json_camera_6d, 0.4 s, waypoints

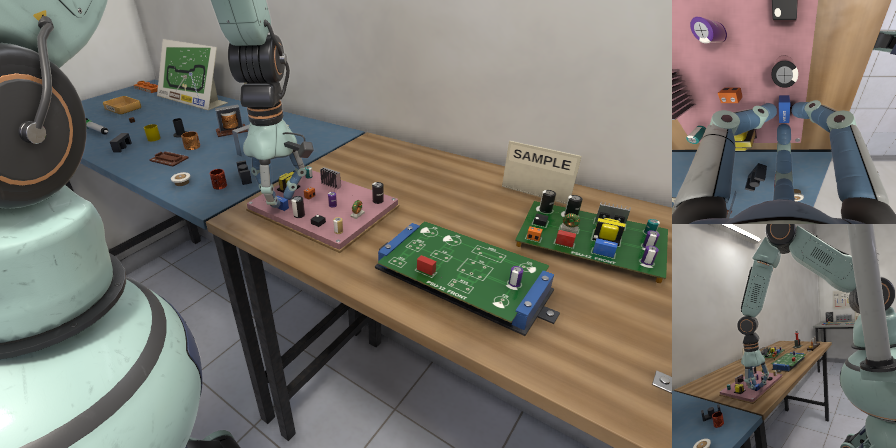R -111 -55 864, 6 83 55, -94 24 -26, 22, tips 0 -19 147, 17 10 147, -16 9 147. Base. Camera 467, -6 -83 -55
{"arm": {"position": [-0.111, -0.055, 0.864], "rotation": [0.344, 0.498, -0.796, -0.937, 0.237, -0.257], "gripper": 0.022, "thumb": [0.000, -0.019, 0.147], "index": [0.017, 0.010, 0.147], "middle": [-0.016, 0.009, 0.147]}, "base": [0.000, 0.000, 0.000]}

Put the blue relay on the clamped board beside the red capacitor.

{"arm": {"position": [-0.111, -0.051, 0.867], "rotation": [0.344, 0.498, -0.796, -0.937, 0.237, -0.257], "gripper": 0.000, "thumb": [0.000, -0.006, 0.141], "index": [0.001, 0.000, 0.138], "middle": [-0.001, 0.000, 0.138]}, "base": [0.000, 0.000, 0.000]}
